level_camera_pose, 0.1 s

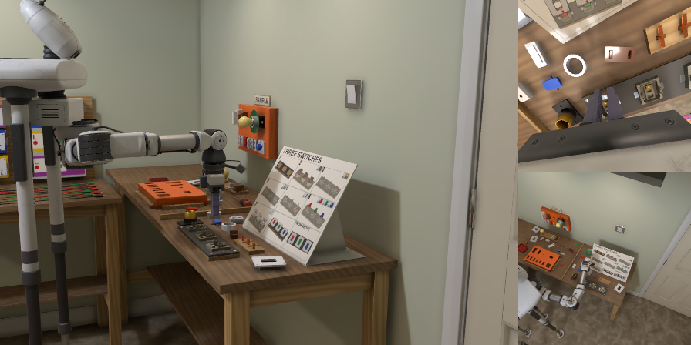R -132 421 1720, 3 100 0, 22 -1 -98, 11. Base. Camera 1348, 0 17 99, 100 -1 0
R467605680503600500522499402011 B500500500

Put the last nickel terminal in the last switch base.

R464605667502600498533498405008
